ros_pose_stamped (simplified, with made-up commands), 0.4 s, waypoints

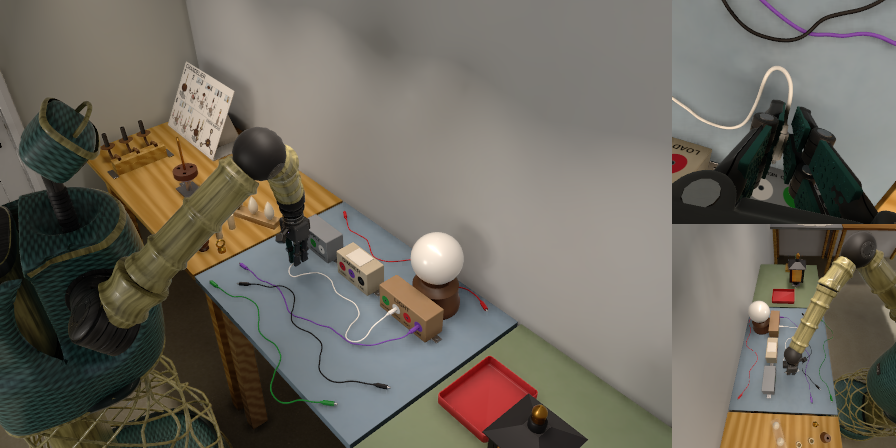R 629 90 68, 1 1 -100, -32 95 0, 11. Camera 212 -1362 1335, 28 74 -61, 92 -39 -6
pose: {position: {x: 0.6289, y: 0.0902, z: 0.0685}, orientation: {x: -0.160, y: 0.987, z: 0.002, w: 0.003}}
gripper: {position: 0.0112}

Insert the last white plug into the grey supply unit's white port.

pose: {position: {x: 0.6307, y: 0.0876, z: 0.0663}, orientation: {x: -0.130, y: 0.992, z: -0.002, w: 0.005}}
gripper: {position: 0.0000}
